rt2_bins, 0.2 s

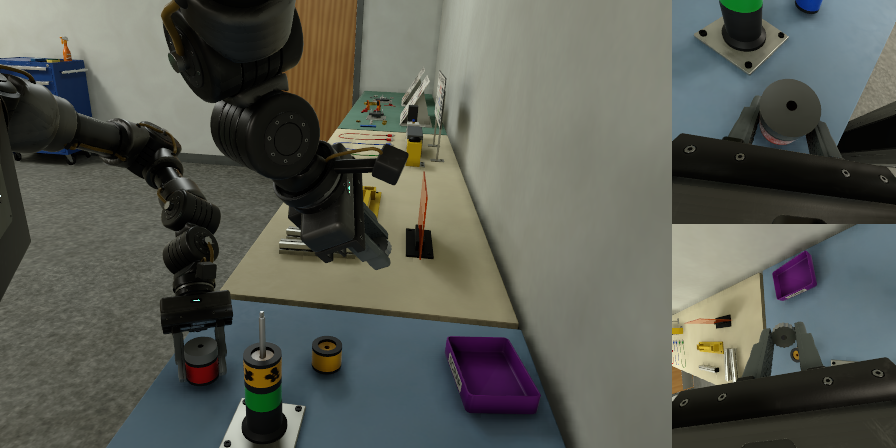R 539 -99 297, 67 23 -71, -27 -81 -52, 26. L 345 88 26, -2 -79 -62, -100 3 0, 49. Base. Camera 312 -558 528, 33 87 -37, 94 -34 4

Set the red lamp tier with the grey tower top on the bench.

0 128 128 128 128 128 128 255 128 128 126 128 128 128 88 128 128 128
